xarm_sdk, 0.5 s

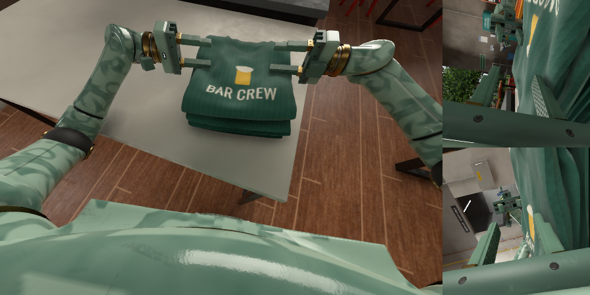R 602 -84 112, 11 99 -11, 0 -11 -99, 48. L 592 103 112, 13 -99 -10, 0 10 -99, 47. Base. Head 8 66. Camera 208 8 373, 40 6 -91, 14 -99 0
right.set_servo_cartesian([601.9, -83.9, 111.8, -96.5, -0.8, -6.2])
right.set_gripper_position(371)
left.set_servo_cartesian([591.5, 103.0, 111.9, -95.7, 0.9, -172.4])
left.set_gripper_position(363)
base.move(0.0, 0.0, 0.0)
head.move(8.1, 65.9)

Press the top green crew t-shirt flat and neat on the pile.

right.set_servo_cartesian([601.3, -84.1, 108.7, -96.5, -0.8, -6.2])
left.set_servo_cartesian([591.6, 103.3, 108.8, -95.8, 0.9, -172.4])
